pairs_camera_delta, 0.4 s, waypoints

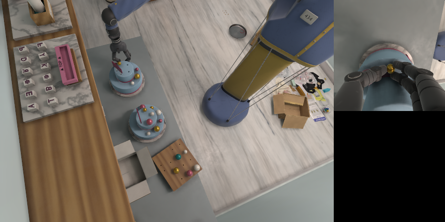R -319 -360 1301, 4 52 85, 99 -14 4, 9, tips 0 -17 175, 15 17 177, -15 13 176. Base. Camera 1262, 7 -33 -94

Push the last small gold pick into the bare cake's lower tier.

position x=+0 y=+0 z=+0 rotation rx=-0.1 ry=-0.1 rz=+0.0 grip=+2 thumb thumb_x=+0 thumb_y=-2 thumb_z=+0 index index_x=+0 index_y=+2 index_z=+0 middle middle_x=+0 middle_y=+2 middle_z=+0 | base forward=+0 left=+0 turn_left=+0.0
